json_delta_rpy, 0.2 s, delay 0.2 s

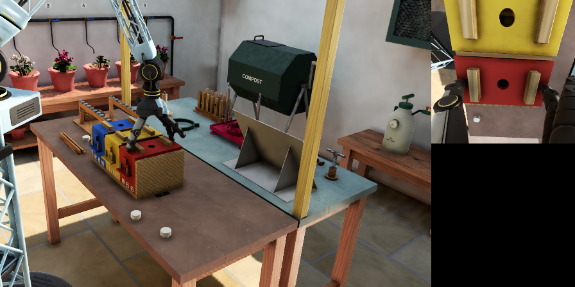R 411 -410 191, -1 0 -100, 80 -60 0, 152, tips 0 -93 176, 30 123 158, 0 91 178, -30 123 158. Base. Camera -967 -970 832, 90 20 -40, 25 -97 7

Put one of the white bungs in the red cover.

{"arm": {"position": {"x": -16.4, "y": -2.9, "z": 18.8}, "rotation": {"roll": -0.2, "pitch": -0.2, "yaw": 7.0}, "grip": 0.90, "thumb": {"thumb_x": 0.0, "thumb_y": 7.1, "thumb_z": -0.1}, "middle": {"middle_x": 0.0, "middle_y": -6.9, "middle_z": -0.2}}}
